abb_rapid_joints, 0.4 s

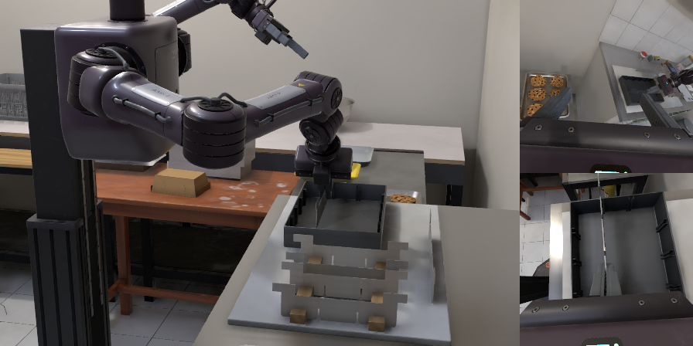R joints 79 37 -81 105 -64 5 -111, 465 15 78, 2 55 -84, 100 -5 0, 1. L joints 91 130 -63 113 -62 50 -87, 339 482 323, 73 -47 -50, -31 -87 38, 110. Torso joints 748. Base. Camera 561 -1433 554, -15 95 -29, 99 16 0
T_ROB_R: MoveAbsJ [79.5,37.3,-80.7,104.5,-63.9,4.7,-111.2], vmax, fine, tool0;
T_ROB_R: g_MoveTo 1.0;
T_ROB_L: MoveAbsJ [91.4,130.5,-63.0,113.1,-61.7,49.9,-86.5], vmax, fine, tool0;
T_ROB_L: g_MoveTo 110.0;
Set_torso [748.2];
Set_base [0.0,0.0,0.0];

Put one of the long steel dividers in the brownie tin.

T_ROB_R: MoveAbsJ [77.9,38.2,-81.0,104.7,-62.1,4.4,-112.7], vmax, fine, tool0;
T_ROB_R: g_MoveTo 0.0;
